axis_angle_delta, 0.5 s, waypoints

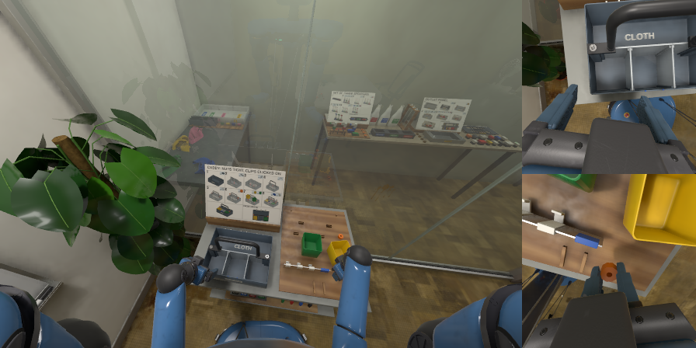R 338 -340 144, 0 0 -100, 38 -92 0, 25. L 346 229 238, 42 -9 -90, -39 -92 -9, 94. Base. Camera 111 0 994, 71 0 -71, 0 -100 0

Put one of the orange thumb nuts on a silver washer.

right position: 0.0 0.0 5.0; rotation: 0.49 0.87 -0.01 0.3; gripper: 0.0
base: 0.0 0.0 0.0
